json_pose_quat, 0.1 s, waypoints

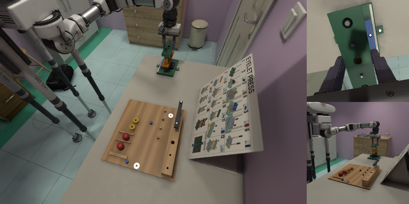R 724 250 162, 1 -1 -100, -100 6 -1, 44. Base. Camera 852 -489 639, -19 56 -81, 97 26 -5
{"arm": {"position": [0.724, 0.250, 0.162], "rotation": [0.000, 0.686, -0.728, 0.007], "gripper": 0.044}, "base": [0.000, 0.000, 0.000]}

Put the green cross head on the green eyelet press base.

{"arm": {"position": [0.724, 0.250, 0.148], "rotation": [0.001, 0.685, -0.728, 0.002], "gripper": 0.032}}
